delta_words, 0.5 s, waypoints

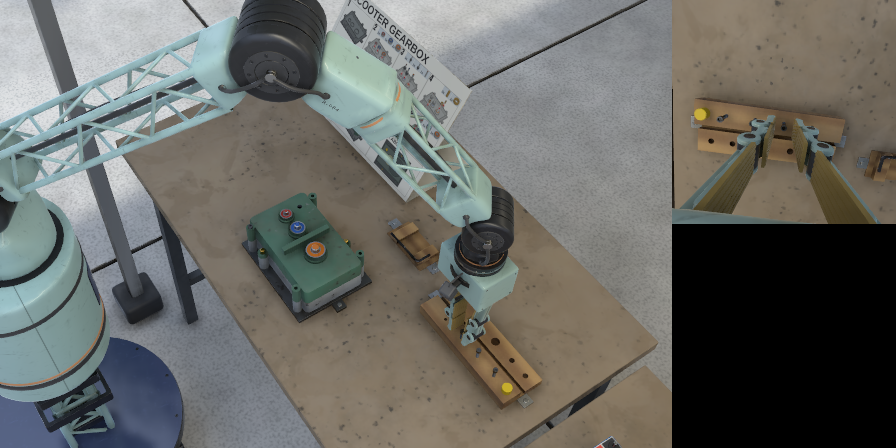R 248 1476 870, 0 100 0, -55 0 83, 29. Camera 1547, 0 80 60, 100 0 0

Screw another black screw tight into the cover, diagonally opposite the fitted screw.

R right 0 tipaway 0 close 27
